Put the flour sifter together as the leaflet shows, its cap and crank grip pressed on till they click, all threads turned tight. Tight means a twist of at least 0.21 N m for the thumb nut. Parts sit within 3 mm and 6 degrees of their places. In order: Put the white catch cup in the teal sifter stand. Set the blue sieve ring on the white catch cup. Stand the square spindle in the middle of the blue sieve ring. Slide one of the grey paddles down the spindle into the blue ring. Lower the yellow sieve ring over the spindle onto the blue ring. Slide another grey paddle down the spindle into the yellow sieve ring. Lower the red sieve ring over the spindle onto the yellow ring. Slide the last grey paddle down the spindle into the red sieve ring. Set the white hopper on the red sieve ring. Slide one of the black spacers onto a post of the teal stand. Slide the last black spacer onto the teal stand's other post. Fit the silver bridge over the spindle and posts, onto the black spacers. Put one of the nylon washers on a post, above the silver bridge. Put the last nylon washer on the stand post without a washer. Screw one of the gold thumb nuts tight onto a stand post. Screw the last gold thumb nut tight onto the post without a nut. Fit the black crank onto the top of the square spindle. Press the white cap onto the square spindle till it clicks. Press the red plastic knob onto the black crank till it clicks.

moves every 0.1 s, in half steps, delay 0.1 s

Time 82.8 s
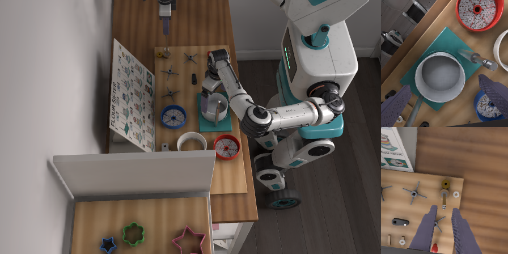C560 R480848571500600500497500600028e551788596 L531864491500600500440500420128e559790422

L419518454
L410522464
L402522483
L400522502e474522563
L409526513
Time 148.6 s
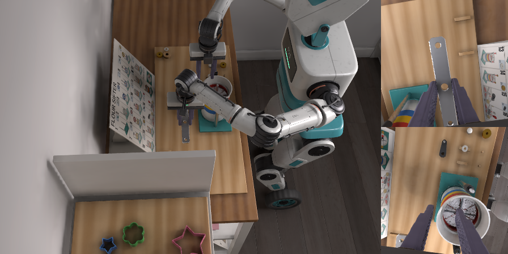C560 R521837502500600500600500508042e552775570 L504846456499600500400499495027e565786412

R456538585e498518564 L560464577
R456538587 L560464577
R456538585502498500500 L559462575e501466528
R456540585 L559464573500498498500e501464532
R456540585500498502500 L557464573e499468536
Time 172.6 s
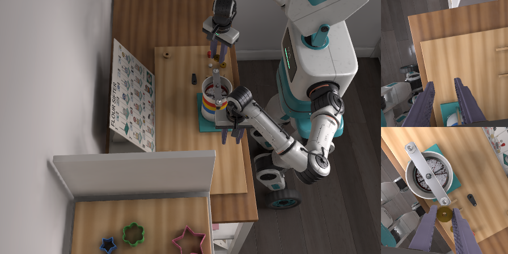C560 R533823512500600500420500560029e554774582 L543830425500600500400500496038e599789382

hold
R500514500
R500528500
R500540502e497510508
R500548500
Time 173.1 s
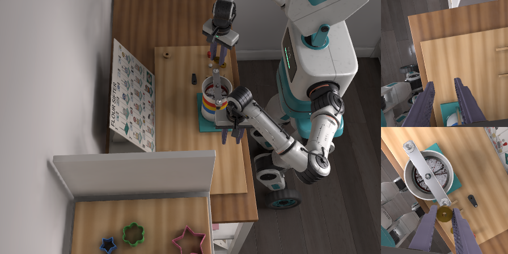C560 R533827512500600500420500560029e553775583 L543830425500600500400500496038e599789382

R500546500
R500540500
R500528500
R500518500
R500514500
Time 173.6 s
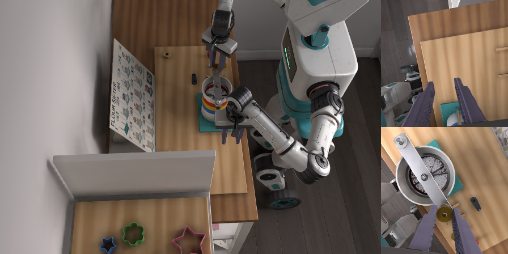C560 R533838512500600500420500560029e551780585 L543830425500600500400500496038e599789382

R500514500
hold
hold
R500502500500544500500
R500504500500588500500e510478499
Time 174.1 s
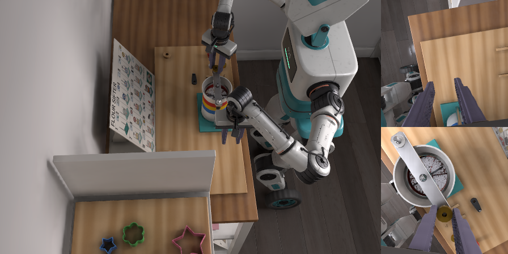C560 R533840512500600500423500564029e551780585 L543830425500600500400500496038e599789382

R500504500500604500500
R500504500500606500500
R500504500500604500500
R500502500500604500500e514474497
R500502500500606500500
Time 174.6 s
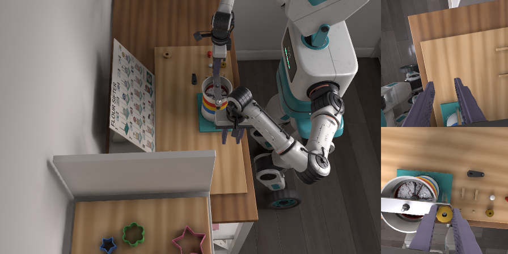C560 R533840512500600500510500600029e554775585 L543830425500600500400500496038e599789382

R500502500500606500500
R500502500500604500500e516474494
R500502500500604500500
R500502500500604500500e517472492
R500502500500604500500
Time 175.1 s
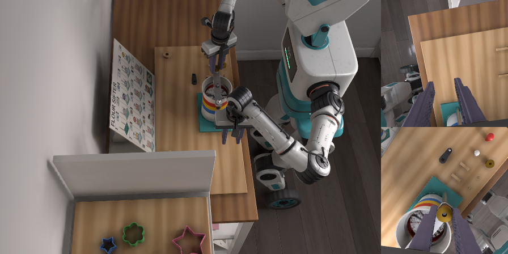C560 R533840512500600500593500536029e559766583 L543830425500600500400500496038e599789382

R500502500500604500500e521472490
R502502500500604500500
R502502500500604500500
R502502500500604500500e525470484
R502502500500604500500
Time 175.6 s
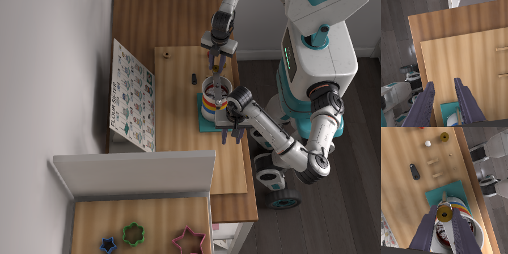C560 R533840512500600500581500441029e565758579 L543830425500600500400500496038e599789382

R502502500500604500500
R502502500500604500500e528472477
R502502500500604500500
R502502500500604500500e520480482
R502502500500604500500e507492493
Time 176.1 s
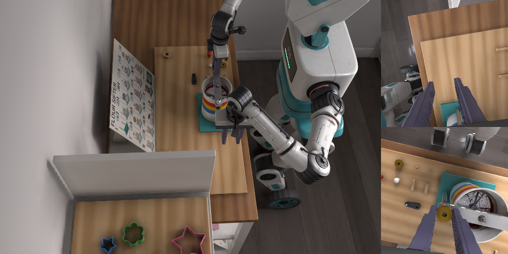C560 R533840512500600500494500400029e572752574 L543830425500600500400500496038e599789382

R502502500500604500500e502498498
R502502500500604500500e502500498
R502502500500604500500e500500500
R502502500500604500500e500500500
R502502500500604500500e505494493
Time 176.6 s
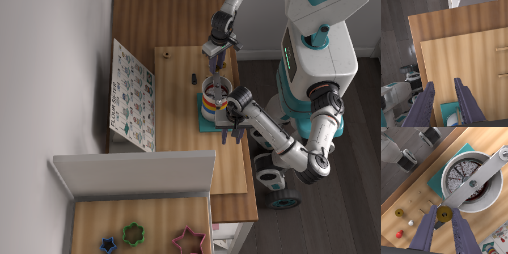C560 R533840512500600500418500443029e572751573 L543830425500600500400500496038e599789382

R502502500500596500510
R502502500500558500500
R500502500500520500500
hold
R500500500500492500500
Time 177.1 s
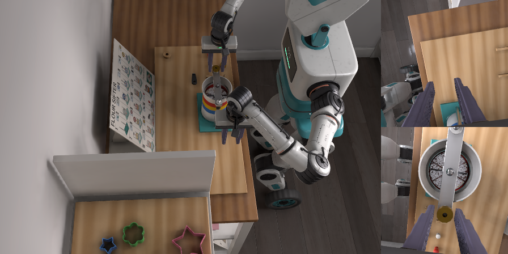C560 R533840512500600500400500496039e574749571 L543830425500600500400500496038e599789382

R500500500500456500500
R500500500500418500500
R500500500500402500500
R500500500500398500500
R500500500500398500500
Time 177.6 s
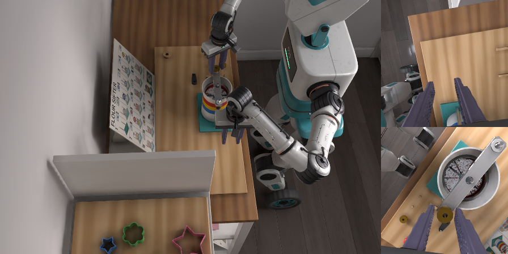C560 R533840512500600500421501439039e570753575 L543830425500600500400500496038e599789382

R500500500500400500500
R498500500498400500500e480524518
R498500500498398500500
R500500500500398500500
R500502500500400500500
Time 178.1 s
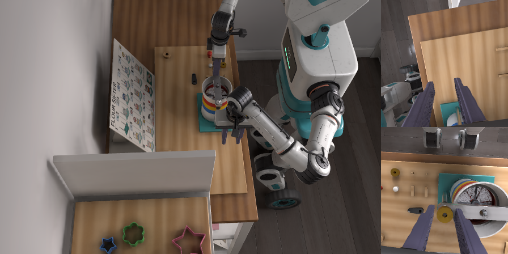C560 R533840512500600500507500400039e563761581 L543830425500600500400500496038e599789382

R500500500500400500500
R500500500500398500500
R500500500500398500500e486522505
R500500500500400500500
R500500500500400500500
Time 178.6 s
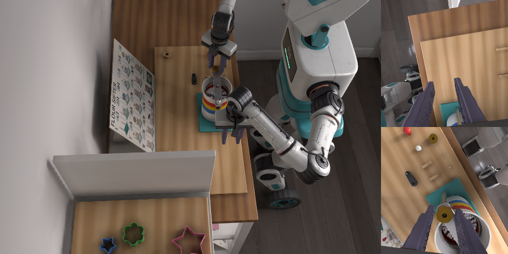C560 R533840513500600500586500449039e558768583 L543830425500600500400500496038e599789382

R500502500500400500500
R500502500500398500500
R500500500500398500500e488520501
R500500500500400500500
R500500500500400500500
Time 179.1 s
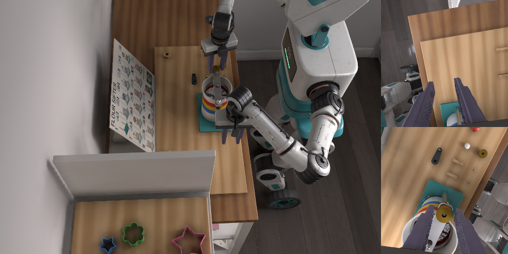C560 R533840512500600500591500542039e554775585 L543829425500600500400500496038e599789382

R500500500500398500500
R500500500500398500500e492516499
R500500500502400500500
R500500500502400500500
R500502498500398500500
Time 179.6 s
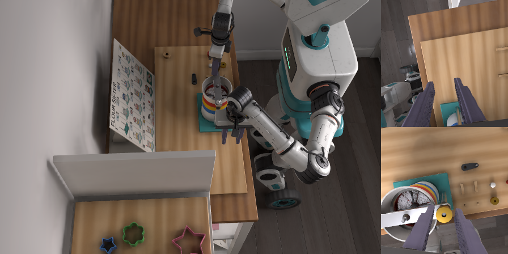C560 R533840512500600500507500600039e550782585 L543830425500600500400500496038e599789382

R500502500500398500461
R502500502500400500500e494516499
R500500500500406500500
R500500500500442500500
R500500500500480500500
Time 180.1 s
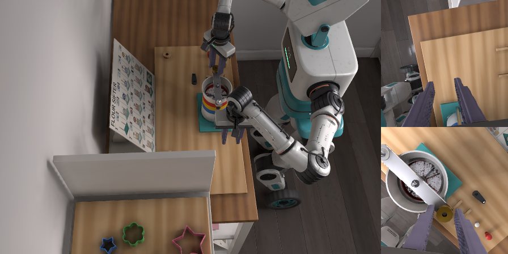C560 R533840512500600500433500574035e549787585 L543830425500600500400500496038e599789382

hold
hold
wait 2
R500500500500544500500
R500500500500586500500e508478501
R500500500500600500500
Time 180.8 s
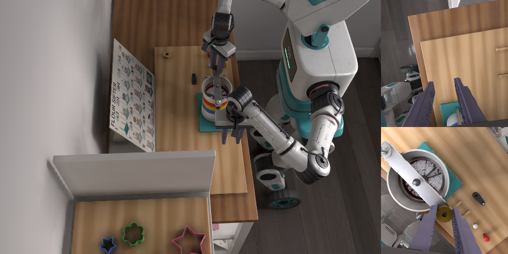C560 R533840512500600500440500580029e549787585 L543830425500600500400500496038e599789382

R500500500500602500500
R500500500500602500500
R500500500500602500500
R500500500500602500500e510476499
R500500500500600500500
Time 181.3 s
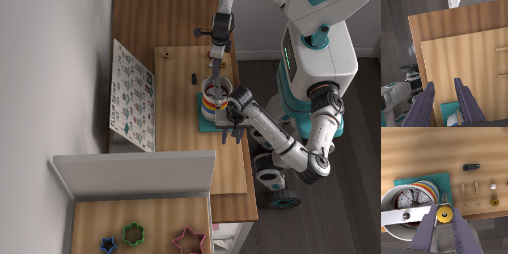C560 R533840512500600500532500595029e551781585 L543830425500600500400500496038e599789382

R500500502500600500500
R500500502500602500500
R500500502500602500500e514474497
R500500502500602500500
R500500502500602500500
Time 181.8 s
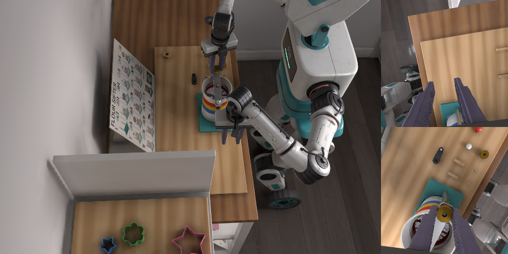C560 R533840512500600500598500517029e555774584 L543830425500600500400500496038e599789382

R500500502500600500500
R502500502500600500500e516472494
R502500502500602500500
R502500502500602500500
R502500502500600500500e519472490
